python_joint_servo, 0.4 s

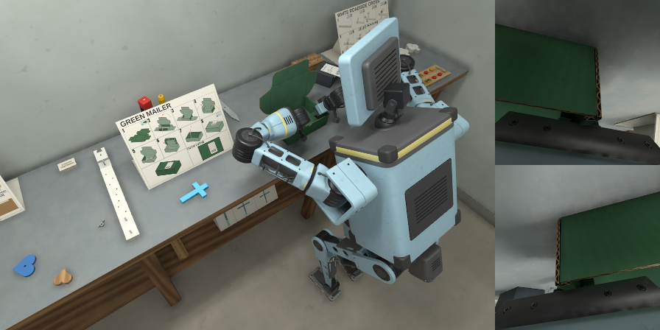R joints 131 35 -103 120 -120 78 -89, 530 -119 23, 53 0 -85, 0 100 0, 9. L joints 133 33 -105 120 -121 78 -87, 533 116 24, 55 2 -84, 0 100 2, 10. Torso joints 333. Base. Camera -228 816 1053, 51 -35 -78, -57 -82 0
right.servo_j([2.284, 0.605, -1.799, 2.101, -2.098, 1.366, -1.555])
right.gripper.move(0.009)
left.servo_j([2.316, 0.576, -1.837, 2.096, -2.110, 1.363, -1.522])
left.gripper.move(0.010)
torso.move(0.333)
base.move(0.000, 0.000, 0.000)

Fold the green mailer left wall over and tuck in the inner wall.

right.servo_j([2.273, 0.604, -1.812, 2.106, -2.142, 1.360, -1.533])
right.gripper.move(0.005)
left.servo_j([2.280, 0.568, -1.869, 2.081, -2.155, 1.338, -1.521])
left.gripper.move(0.008)
torso.move(0.332)
